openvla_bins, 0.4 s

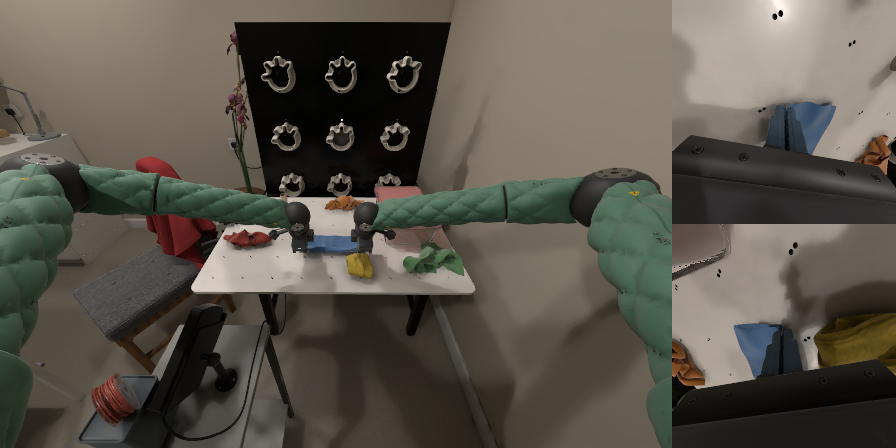R 96 92 903, 0 55 84, 0 84 -55, 2. L -119 91 903, 0 55 84, 0 -84 55, 2. Base. Head 2 36. Camera 636, 0 -80 -60

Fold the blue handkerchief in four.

128 128 128 128 128 128 0 128 128 128 128 128 128 6 128 128 128 128 128
